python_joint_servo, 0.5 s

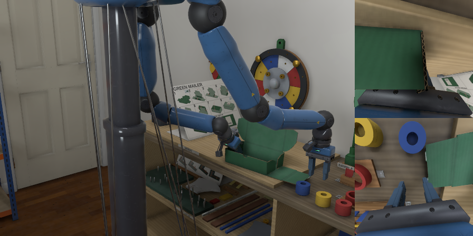R joints 8 25 57 -1 -82 -25, 569 -293 52, 1 -1 -100, -28 96 -2, 45. L joints -38 -6 85 -42 -60 63, 462 77 45, 65 23 -72, -21 97 12, 21. Torso joints 784. Base. Camera -583 -1170 685, 48 83 -29, 86 -50 0
right.servo_j([0.147, 0.433, 1.000, -0.015, -1.424, -0.429])
right.gripper.move(0.045)
left.servo_j([-0.664, -0.099, 1.476, -0.734, -1.046, 1.104])
left.gripper.move(0.021)
torso.move(0.784)
base.move(0.000, 0.000, 0.000)

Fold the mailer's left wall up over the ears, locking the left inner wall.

right.servo_j([0.142, 0.444, 0.984, -0.018, -1.422, -0.424])
left.servo_j([-0.673, -0.093, 1.361, -0.878, -1.011, 1.228])
left.gripper.move(0.017)
torso.move(0.782)
